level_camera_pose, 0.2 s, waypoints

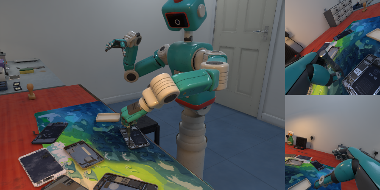R -112 110 933, -4 60 -80, -86 -43 -28, 63, tips 10 -8 81, 14 69 82, 3 70 83, -8 70 80, -19 69 68. L -43 275 565, -13 90 41, 98 4 20, 5, tips 10 -20 82, 11 -40 83, 4 -30 43, -6 -28 37, -14 -27 35. Camera 1108, 0 31 95, 100 1 0
R472528483496560420414457472063t500500500i500500500m500500500r500500500l500500500 L489569391487590541598504520005t500500500i500500500m500500500r500500500l500500500

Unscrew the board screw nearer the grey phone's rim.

R472528483495560420414457472063 L489569391487591540598505520000t502491498i500509497
